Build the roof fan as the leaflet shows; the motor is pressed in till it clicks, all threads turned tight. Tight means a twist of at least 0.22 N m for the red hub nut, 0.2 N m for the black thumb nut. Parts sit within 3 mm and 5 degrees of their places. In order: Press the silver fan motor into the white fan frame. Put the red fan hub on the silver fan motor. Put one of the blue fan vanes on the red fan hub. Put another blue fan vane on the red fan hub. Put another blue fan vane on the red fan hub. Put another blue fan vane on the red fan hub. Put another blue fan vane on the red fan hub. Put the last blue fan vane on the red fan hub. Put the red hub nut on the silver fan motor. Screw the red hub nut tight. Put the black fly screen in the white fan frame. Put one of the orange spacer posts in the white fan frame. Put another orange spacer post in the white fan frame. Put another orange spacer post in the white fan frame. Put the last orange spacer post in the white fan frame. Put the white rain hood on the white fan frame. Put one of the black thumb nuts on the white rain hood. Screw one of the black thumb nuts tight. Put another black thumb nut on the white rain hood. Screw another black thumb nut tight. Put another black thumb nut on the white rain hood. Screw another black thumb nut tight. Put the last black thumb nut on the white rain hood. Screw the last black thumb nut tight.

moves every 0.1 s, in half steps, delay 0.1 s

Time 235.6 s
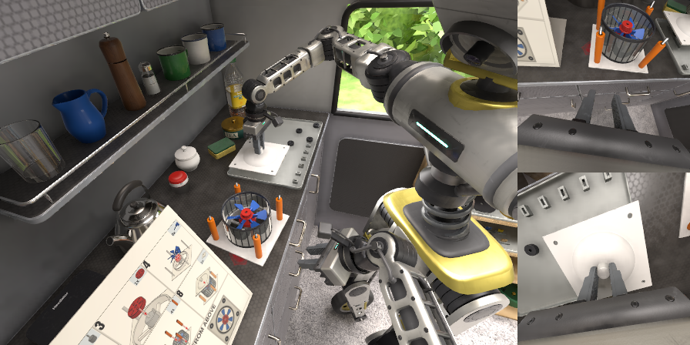C541 R487636436500600500455500411020e548563471 L513639334442571541558500581030e549600239

R509430437500510498500
R507434441500510498500
R506448453498508500500
R505464467
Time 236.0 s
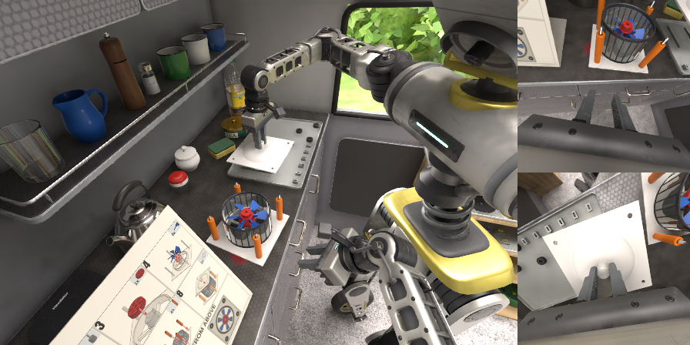C541 R489621423500600500448500415020e543564470 L513639334442571541558500581030e549600239

R502484482500502500500
R500500494
hold
R500502500
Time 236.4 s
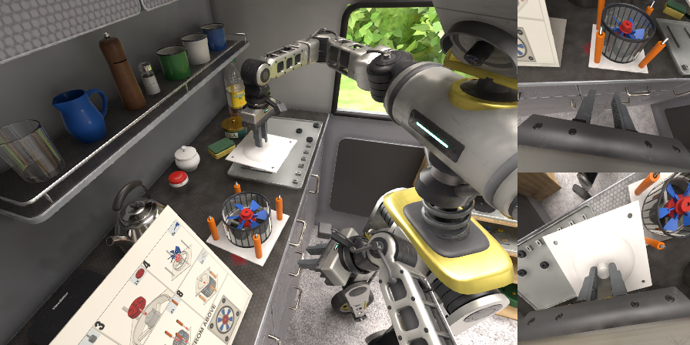C541 R489617418500600500446500416020e541564469 L513639334442571541558500581030e549600239

hold
R500500500
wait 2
R497500486
R494500470
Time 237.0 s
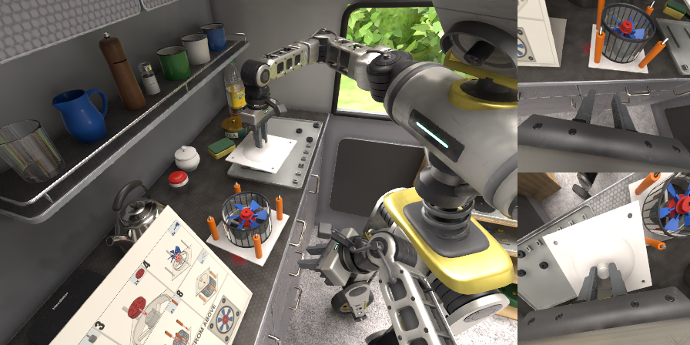C541 R489617418500600500446500416020e541565469 L513639334442571541558500581030e549600239

R488500449e454512482
R482500433e440510473
R479502419e426516460
R477502412
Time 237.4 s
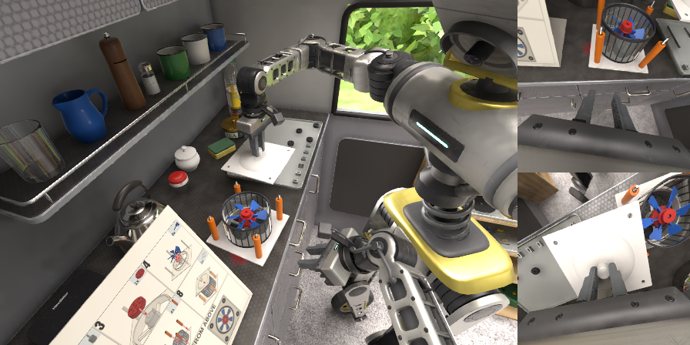C541 R486617406500600500446500416020e532567465 L513639334442571541558500582030e549600239

R476502410
R476502410
R478502407
R478502409
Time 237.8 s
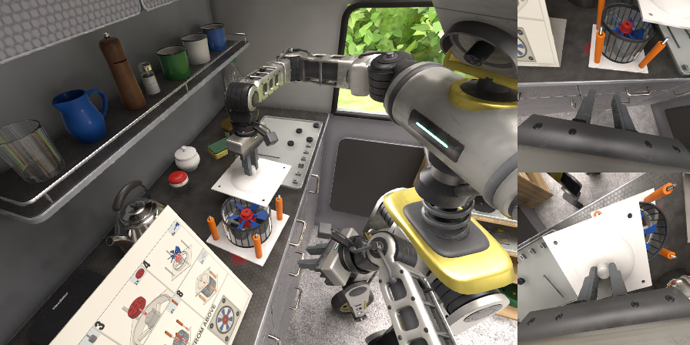C541 R481618386500600500446500416020e515572452 L513639334442571541558500581030e549600239

R479502417
R482504429
R488512451
R494520474
